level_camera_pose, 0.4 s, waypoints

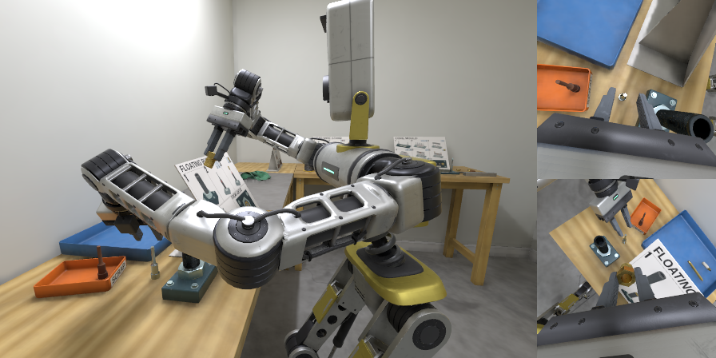R -143 70 659, -42 87 -26, -79 -21 57, 28. L -280 246 549, -1 82 57, 100 0 2, 38. Base. Camera 364, 0 20 98, 100 0 0
R464518415458587474421479557028 L430561387499582557600500502038 B500500500

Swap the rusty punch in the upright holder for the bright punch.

R464518415458587473421479557018 L430565387499582557600500501038
